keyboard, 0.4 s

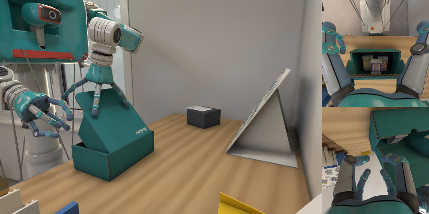R -262 143 483, 82 54 -18, 56 -74 37, 38, tips 0 -26 123, 26 0 123, 0 26 123, -26 0 123. L -202 106 590, -25 96 15, -22 -21 95, 126, tips 0 94 108, 93 0 110, 0 -93 110, -93 0 110. Base. Camera 1057, 0 20 98, 100 2 0

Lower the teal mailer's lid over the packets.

R> a3 r7 s50 q15 j15 z15 thumb 0 -7 0 index 7 0 0 middle 0 7 0 ring -7 0 0 L> f3
